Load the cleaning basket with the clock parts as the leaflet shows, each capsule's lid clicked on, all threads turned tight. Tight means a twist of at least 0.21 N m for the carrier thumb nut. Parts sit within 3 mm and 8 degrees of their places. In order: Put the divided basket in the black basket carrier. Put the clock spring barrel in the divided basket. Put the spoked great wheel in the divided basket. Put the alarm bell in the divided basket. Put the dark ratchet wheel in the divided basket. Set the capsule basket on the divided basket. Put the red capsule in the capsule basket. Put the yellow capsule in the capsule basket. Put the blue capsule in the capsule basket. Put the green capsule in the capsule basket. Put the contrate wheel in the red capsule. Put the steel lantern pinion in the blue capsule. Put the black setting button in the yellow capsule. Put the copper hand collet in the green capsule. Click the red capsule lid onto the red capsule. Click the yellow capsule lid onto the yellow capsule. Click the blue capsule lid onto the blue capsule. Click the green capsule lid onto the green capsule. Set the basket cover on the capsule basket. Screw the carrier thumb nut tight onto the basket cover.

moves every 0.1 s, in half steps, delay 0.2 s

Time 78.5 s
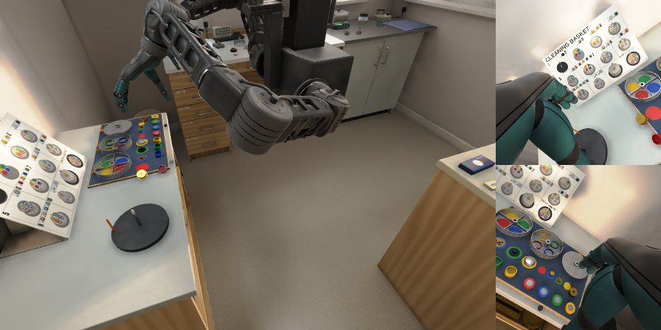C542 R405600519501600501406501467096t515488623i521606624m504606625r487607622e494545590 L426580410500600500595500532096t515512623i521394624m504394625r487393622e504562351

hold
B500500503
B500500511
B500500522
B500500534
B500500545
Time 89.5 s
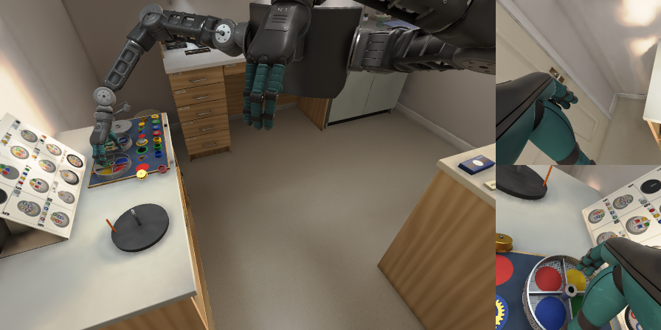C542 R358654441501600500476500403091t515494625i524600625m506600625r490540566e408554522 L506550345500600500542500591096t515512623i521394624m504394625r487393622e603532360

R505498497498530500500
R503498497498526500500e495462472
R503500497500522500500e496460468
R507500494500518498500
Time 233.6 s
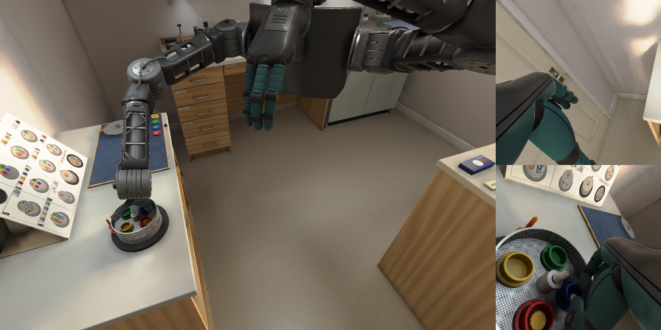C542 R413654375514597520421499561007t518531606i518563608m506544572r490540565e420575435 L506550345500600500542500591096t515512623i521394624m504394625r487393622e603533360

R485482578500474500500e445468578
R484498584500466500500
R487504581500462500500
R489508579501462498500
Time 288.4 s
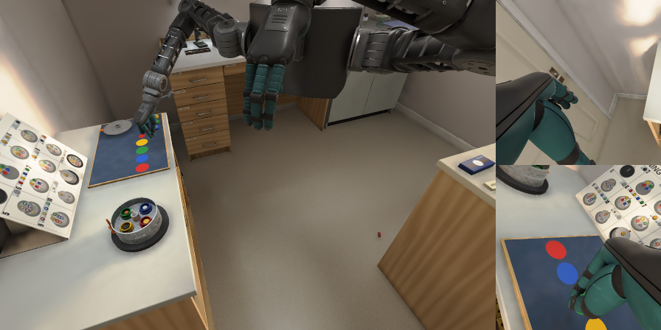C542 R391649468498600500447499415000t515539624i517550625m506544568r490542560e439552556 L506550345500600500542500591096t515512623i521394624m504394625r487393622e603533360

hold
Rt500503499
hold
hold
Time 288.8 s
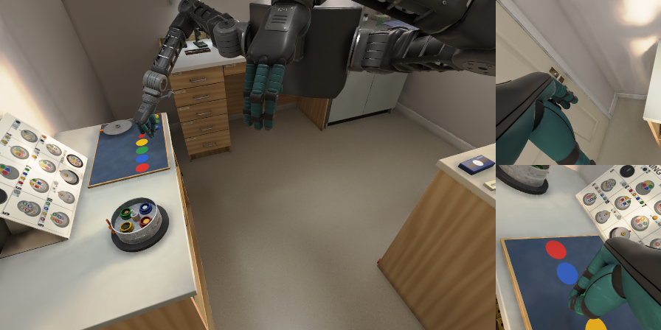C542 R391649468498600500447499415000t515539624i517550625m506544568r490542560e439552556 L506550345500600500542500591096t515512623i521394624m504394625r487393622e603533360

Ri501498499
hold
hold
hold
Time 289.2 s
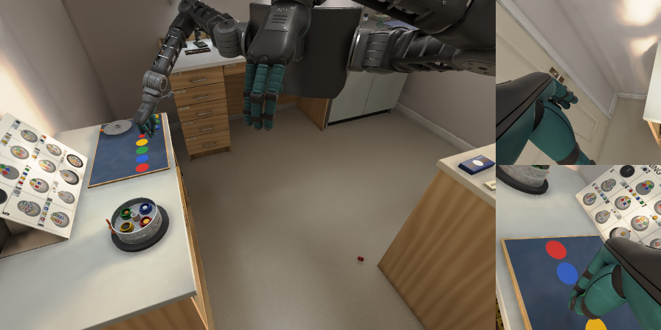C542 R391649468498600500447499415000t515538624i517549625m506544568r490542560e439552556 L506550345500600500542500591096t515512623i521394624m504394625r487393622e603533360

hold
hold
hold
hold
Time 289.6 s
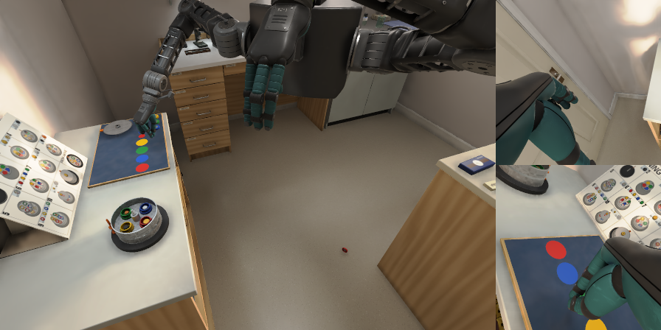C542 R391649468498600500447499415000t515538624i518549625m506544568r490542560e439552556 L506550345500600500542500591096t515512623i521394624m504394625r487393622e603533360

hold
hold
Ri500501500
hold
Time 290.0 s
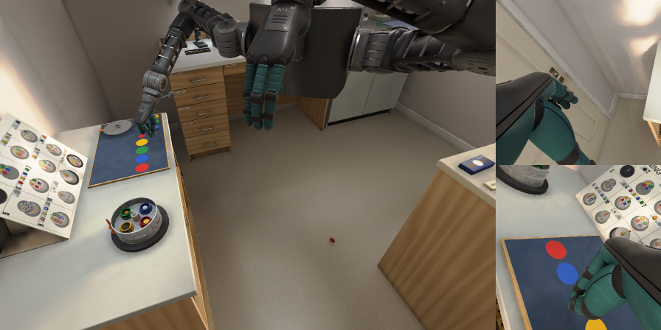C542 R391649468498600500447499415000t515538624i518549625m506544568r490542560e439552556 L506550345500600500542500591096t515512623i521394624m504394625r487393622e603533360

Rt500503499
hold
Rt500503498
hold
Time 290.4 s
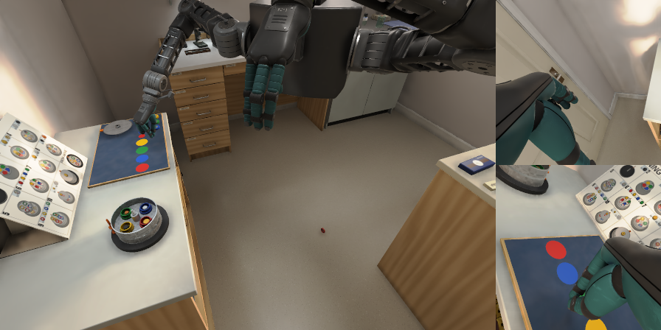C542 R391649468498600500447499415000t515537624i518549625m506544568r490542560e439552556 L506550345500600500542500591096t515512623i521394624m504394625r487393622e603533360

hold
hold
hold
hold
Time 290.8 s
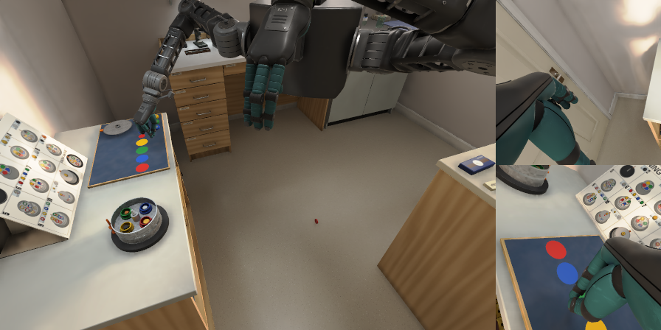C542 R391649468498600500447499415000t515537623i518548625m506544568r490542560e439552556 L506550345500600500542500591096t515512623i521394624m504394625r487393622e603533360

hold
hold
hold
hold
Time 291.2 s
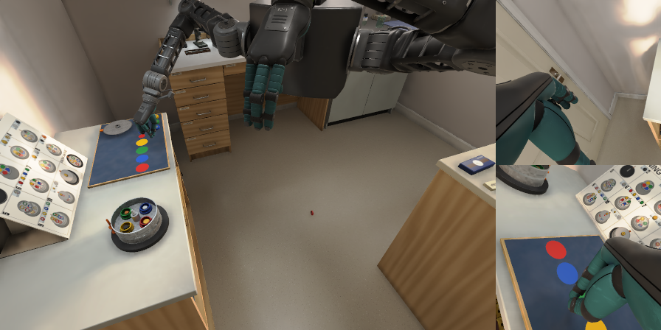C542 R391649468498600500447499415000t515537623i518548625m506544568r490542560e439552556 L506550345500600500542500591096t515512623i521394624m504394625r487393622e603533360

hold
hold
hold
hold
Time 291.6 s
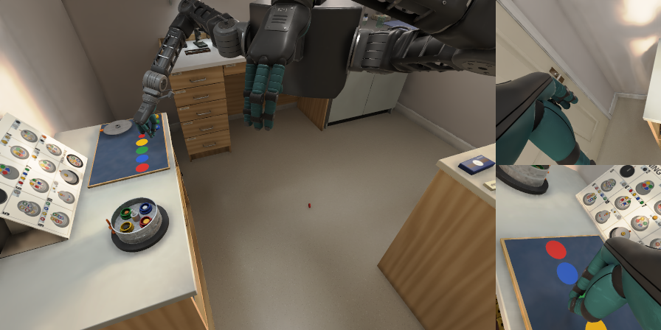C542 R391649468498600500447499415000t515537623i518548625m506544568r490542560e439552556 L506550345500600500542500591096t515512623i521394624m504394625r487393622e603533360

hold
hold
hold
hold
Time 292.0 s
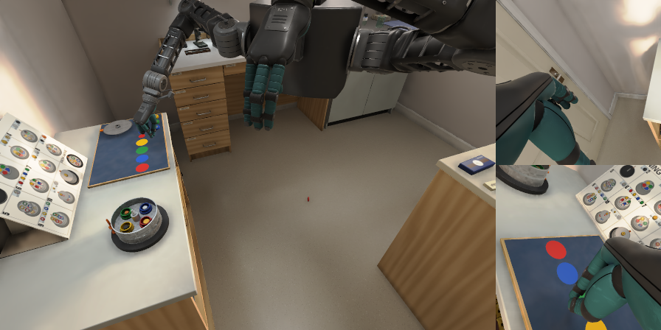C542 R391649468498600500447499415000t515537623i518548625m506544568r490542560e439552556 L506550345500600500542500591096t515512623i521394624m504394625r487393622e603533360

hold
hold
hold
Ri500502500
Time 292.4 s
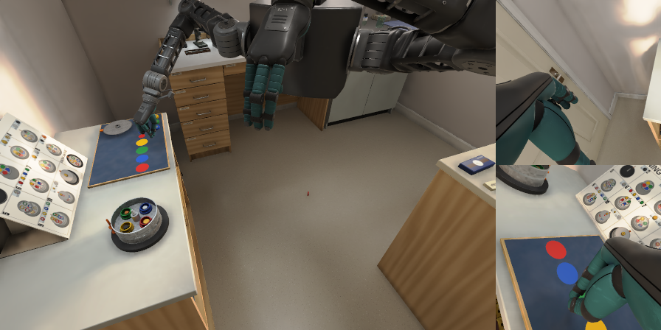C542 R391649468498600500447499415000t515537623i518548625m506544568r490542560e439552556 L506550345500600500542500591096t515512623i521394624m504394625r487393622e603533360

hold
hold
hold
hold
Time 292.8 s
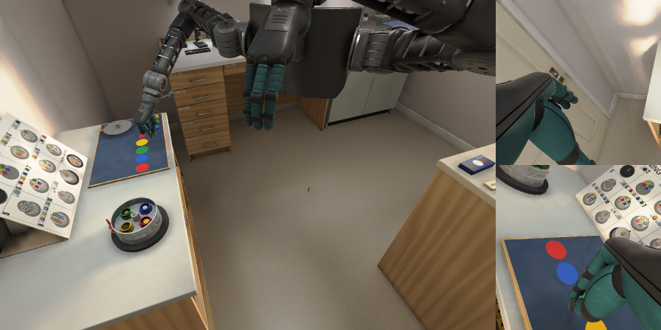C542 R391649468498600500447499415000t515537623i518548625m506544568r490542560e439552556 L506550345500600500542500591096t515512623i521394624m504394625r487393622e603533360

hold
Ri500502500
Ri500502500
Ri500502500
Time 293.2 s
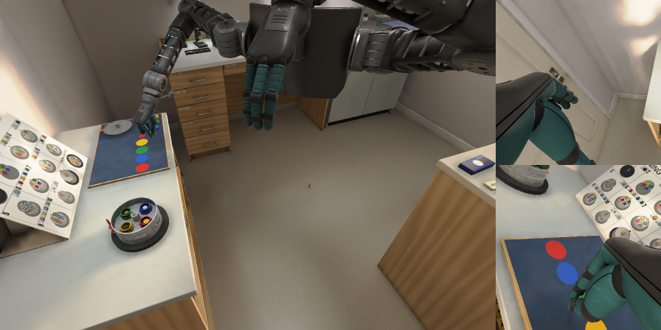C542 R391649468498600500447499415000t515537623i518548625m506544568r490542560e439552556 L506550345500600500542500591096t515512623i521394624m504394625r487393622e603533360

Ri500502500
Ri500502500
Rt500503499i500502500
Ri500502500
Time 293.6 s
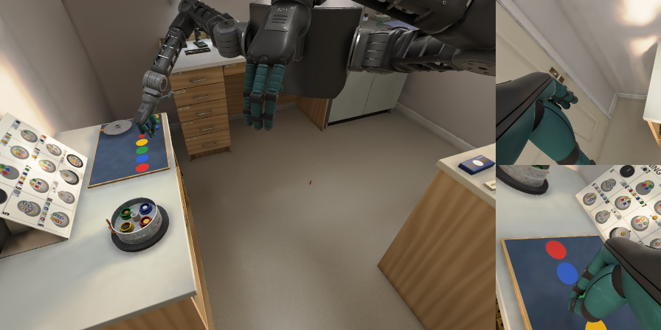C542 R391649468498600500447499415000t515537623i518548625m506544568r490542560e439552556 L506550345500600500542500591096t515512623i521394624m504394625r487393622e603533360

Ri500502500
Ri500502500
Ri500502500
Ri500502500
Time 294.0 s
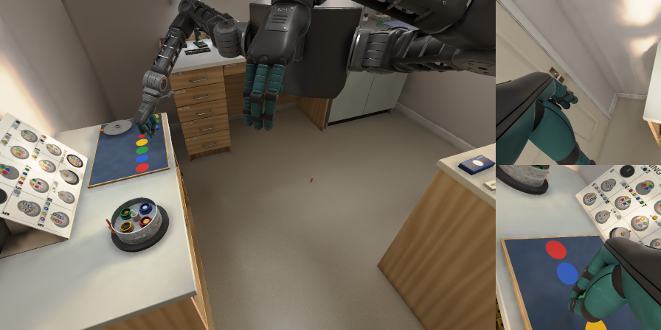C542 R391649468498600500447499415000t515537623i518548625m506544568r490542560e439552556 L506550345500600500542500591096t515512623i521394624m504394625r487393622e603533360

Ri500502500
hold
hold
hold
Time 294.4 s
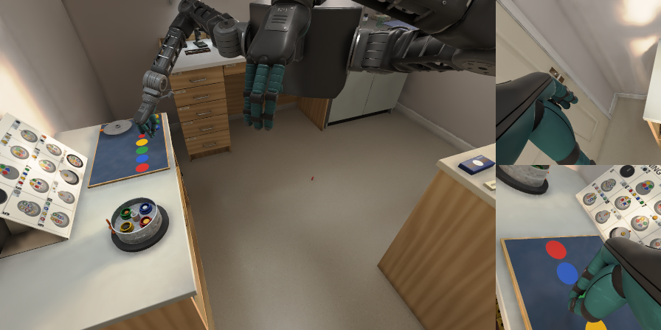C542 R391649468498600500447499415000t515537623i518548625m506544568r490542560e439552556 L506550345500600500542500591096t515512623i521394624m504394625r487393622e603533360

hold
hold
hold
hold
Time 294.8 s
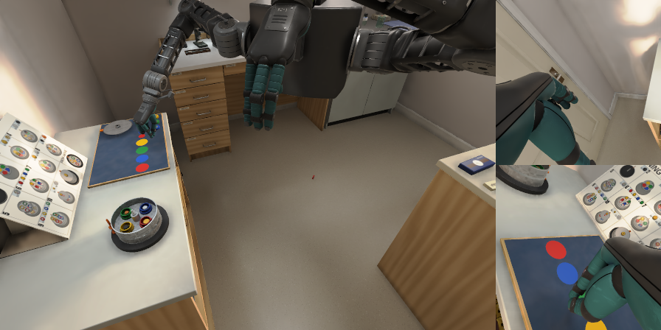C542 R391649468498600500447499415000t515537623i518548625m506544568r490542560e439552556 L506550345500600500542500591096t515512623i521394624m504394625r487393622e603533360

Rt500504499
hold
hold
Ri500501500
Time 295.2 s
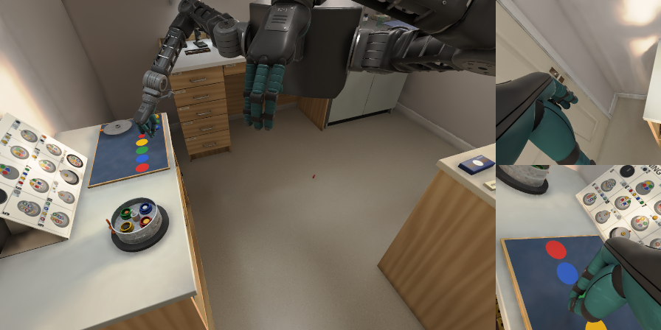C542 R391649468498600500447499415000t515537623i518548625m506544568r490542560e439552556 L506550345500600500542500591096t515512623i521394624m504394625r487393622e603533360

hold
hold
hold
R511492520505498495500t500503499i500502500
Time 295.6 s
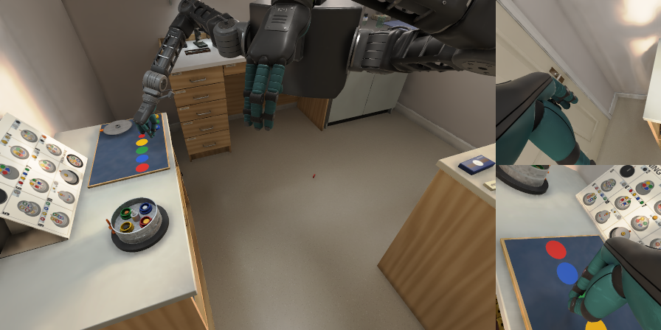C542 R391649468498600500447499415000t515537623i518548625m506544568r490542560e439552556 L506550345500600500542500591096t515512623i521394624m504394625r487393622e603533360

R524484539512494489500t500496500i500510502m500500501r500499502
R533478556516490484500t500484501i499523504m500500504r500499504e510416483
R537476565519488479500t500479501i498529502m500500506r500499505e523436492
R539476566522488474500t500483500i497524500e533464506
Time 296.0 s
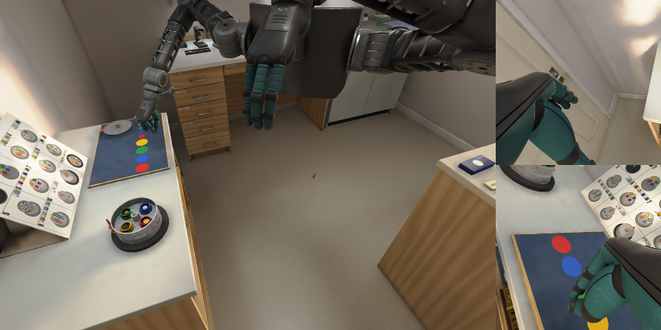C542 R394647474503600506450507414000t515535623i518551626m506544569r490541562e439544555 L506550345500600500542500591096t515512623i521394624m504394625r487393622e603533360

R543478564522486472500t500492500i498515498
R540480562522486474500i499503498
R536484563522486474500
R535492565524486473500t500501500
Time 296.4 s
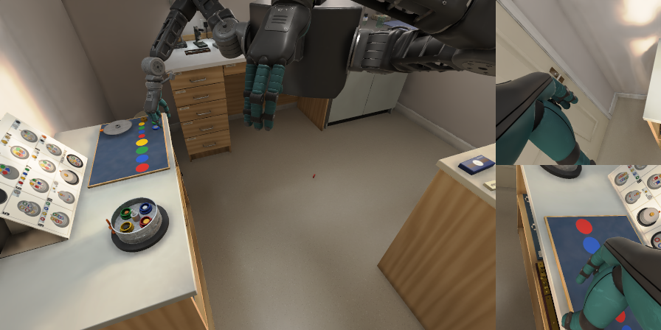C542 R403642488519596522461528412031t515516624i516580627m506544574r490540566e445535555 L506550345500600500542500591096t515512623i521394624m504394625r487393622e603533360

R533498568524486473500
R534502572524486473500t500501500i499499500
R533504572522488474500t500501500
R534508572523488476500
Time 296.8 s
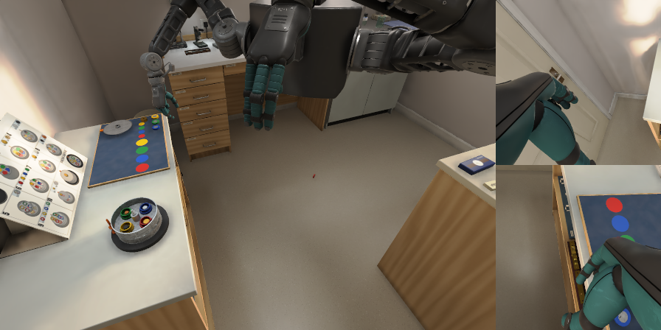C542 R411640503533585541478549416029t515516624i515577626m506544575r490540566e448532555 L506550345500600500542500591096t515512623i521394624m504394625r487393622e603533360

R532508570521488478500t500501500
R527506559516490482500
R521504544511494487500
R510502524
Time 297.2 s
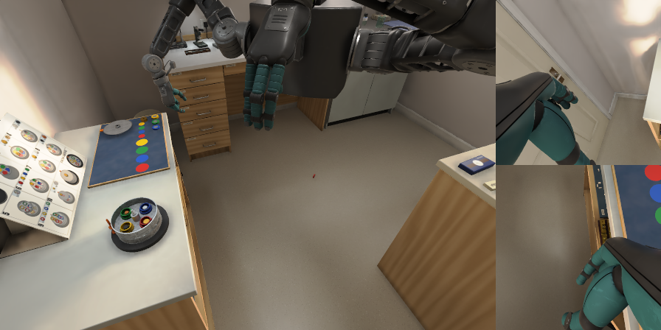C542 R418641519542571556494564423028t515517624i515577626m506544575r490540566e446529553 L506550345500600500542500591096t515512623i521394624m504394625r487393622e603533360

hold
R500500500
hold
R504502499500498498500
R523510500499498488500
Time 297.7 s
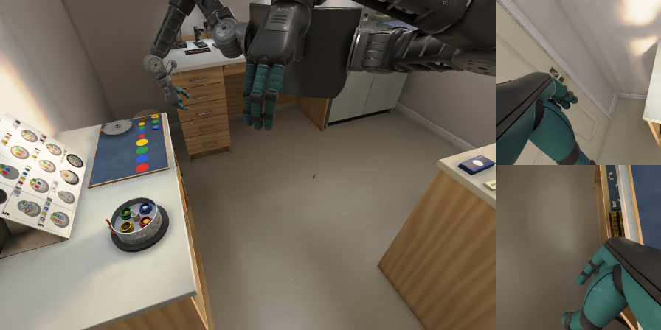C542 R420641524544568559498567426028t515517624i515577626m506544575r490540566e446528552 L506550345500600500542500591096t515512623i521394624m504394625r487393622e603533360

R544518503497496478500
R555522505497494470500
R559524506495494464500
R559524504495494462500
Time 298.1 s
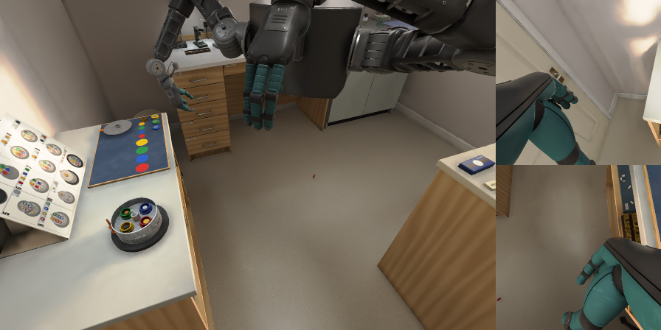C542 R427643524549563560507565425028t515517624i515577626m506544575r490540566e444530552 L506550345500600500542500591096t515512623i521394624m504394625r487393622e603533360

R557524504495494462500
R555524505495494462500
R555524505495494462500e465542490
R557524504495494464500
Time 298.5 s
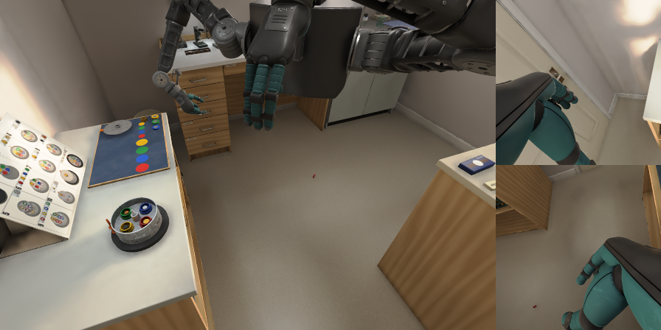C542 R440648526562550560528558423028t515517624i515577626m506544575r490540566e437536550 L506550345500600500542500591096t515512623i521394624m504394625r487393622e603533360

R557524504495494464500
R559526504495494464500
R561526503495494464500
R557524504495494470500e450544455
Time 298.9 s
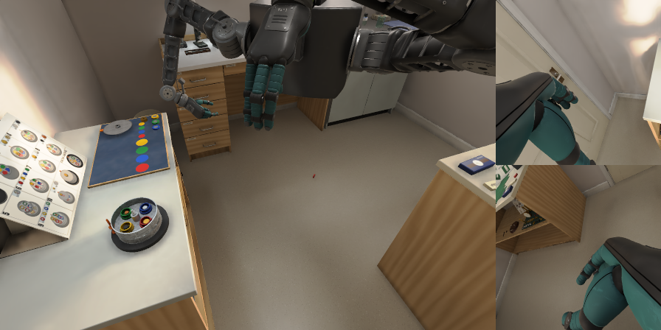C542 R452652527571533562546545423028t515517624i515577626m506544575r490540566e428545546 L506550345500600500542500591096t515512623i521394624m504394625r487393622e603533360

R546518503496496476500e456534455
R526510504e474520471
R509504502499500496500
hold
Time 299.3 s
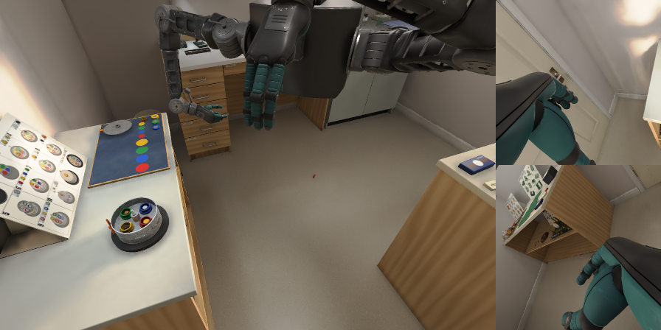C542 R463656528575520564556532424028t515517624i515577626m506544575r490540566e418555538 L506550345500600500542500591096t515512623i521394624m504394625r487393622e603533360

hold
hold
B498502495
B494507487
B488512477
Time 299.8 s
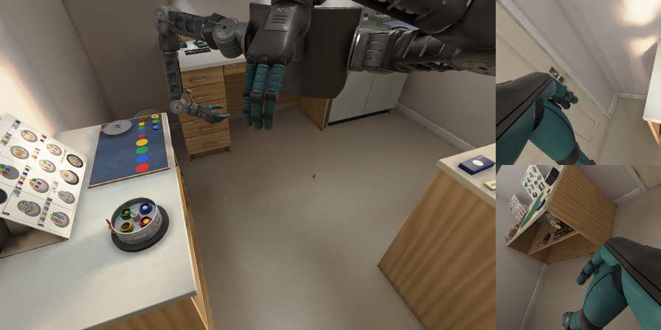C542 R464656528575520563556532424028t515517624i515577626m506544575r490540566e417556536 L506550345500600500542500591096t515512623i521394624m504394625r487393622e603533360

B483517468
B478522459
B473526450
B467529443
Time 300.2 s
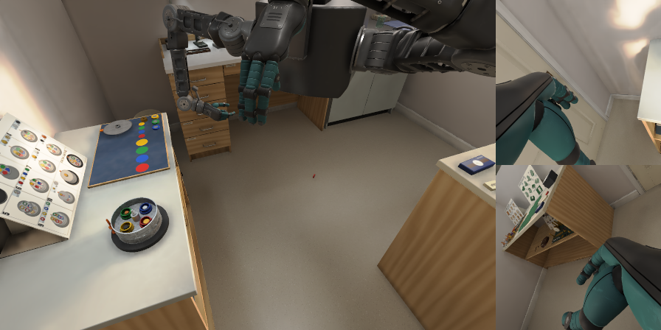C542 R473656535578520559552532420028t515517624i515577626m506544575r490540566e427556546 L504550349500600500547500588096t515512623i521394624m504394625r487393622e602533359

B461531436
B455533431
B450534426
B445533422
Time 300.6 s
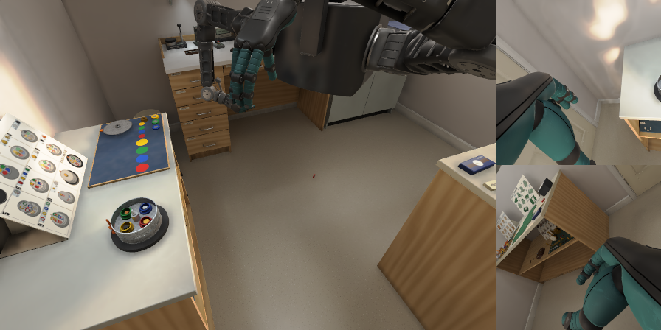C542 R501656552587520545538532413028t515517624i515577626m506544575r490540566e457556571 L502550364500600500561500579096t515512623i521394624m504394625r487393622e599533357

B441531418
B438528417
B435524417
B434519417
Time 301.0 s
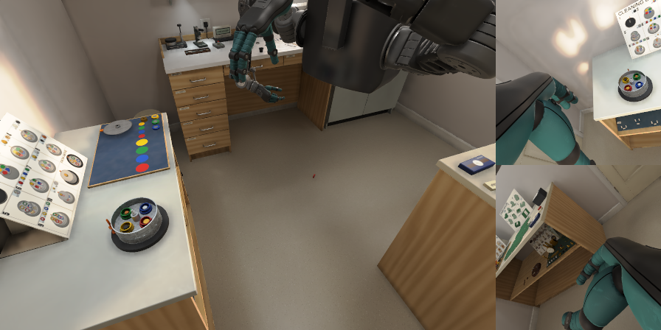C542 R545656573595520524517532407028t515517624i515577626m506544575r490540566e507556601 L503550390500600500578500563096t515512623i521394624m504394625r487393622e596533361

B435515419
B438512422
B441507426
B445502430
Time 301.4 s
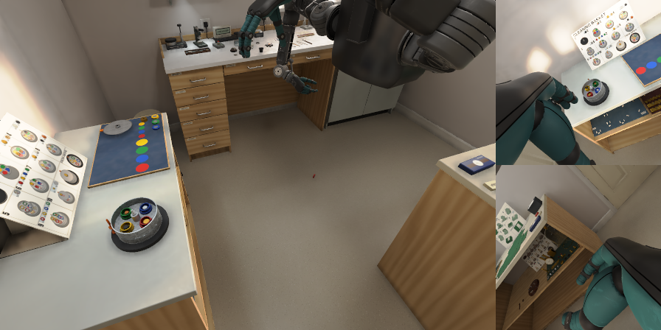C542 R595656592598520500494532405028t515517624i515577626m506544575r490540566e565556628 L510550424500600500591500542096t515512623i521394624m504394625r487393622e593533373

B450500436
B456498444
B463496452
B470496459
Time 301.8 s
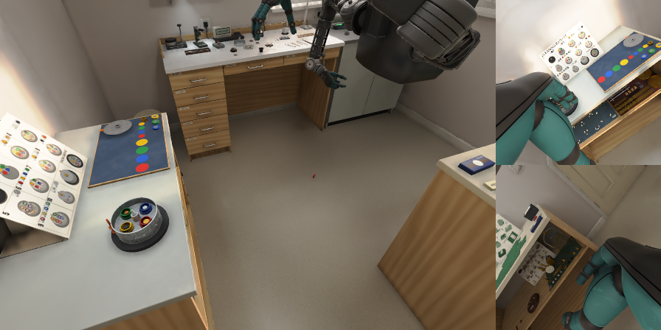C542 R638656602596520480474532409028t515517624i515577626m506544575r490540566e616555644 L519550456500600500597500522096t515512623i521394624m504394625r487393622e591533389

B477497468
B484497477
B491497487
hold
